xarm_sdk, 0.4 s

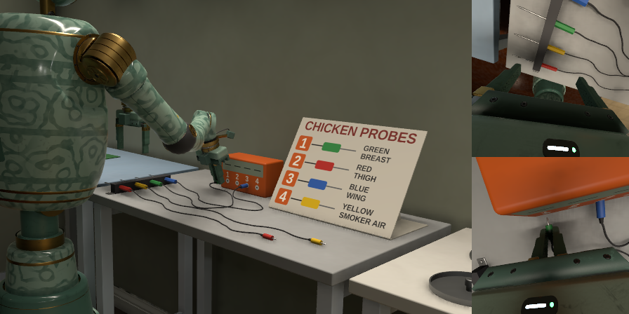R 609 -118 39, 33 -4 -94, -12 -99 0, 11. L 405 79 152, 0 1 -100, 0 -100 -1, 110. Base. Camera -872 -1364 461, 77 61 -17, 62 -78 1
right.set_servo_cartesian([608.9, -117.8, 39.5, -179.7, -19.6, -6.9])
right.set_gripper_position(89)
left.set_servo_cartesian([404.6, 78.8, 151.5, -179.6, 0.2, 0.0])
left.set_gripper_position(850)
base.move(0.0, 0.0, 0.0)

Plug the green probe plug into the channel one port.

right.set_servo_cartesian([608.4, -119.8, 37.9, -179.7, -19.7, -7.1])
right.set_gripper_position(0)
left.set_servo_cartesian([404.5, 78.7, 151.6, -179.6, 0.2, 0.0])
